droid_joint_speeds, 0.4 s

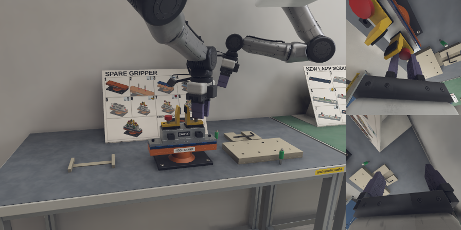R joints -40 0 0 140 -1 -87 0, 188 -233 209, 23 0 -97, 0 -100 0, 94. L joints 60 32 -123 121 39 -68 -95, 249 125 163, 0 0 -100, -38 -92 0, 23. Torso joints 652. Base. Camera 179 923 392, 19 -94 -28, -98 -20 0

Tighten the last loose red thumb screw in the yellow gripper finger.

[0.00, 0.00, 0.00, 0.00, 0.00, 0.00, 0.00, 0.00, 0.00, 0.00, 0.00, 0.00, 0.01, 0.00, 0.00, 0.60, 0.000, 0.000, 0.000, 0.000]
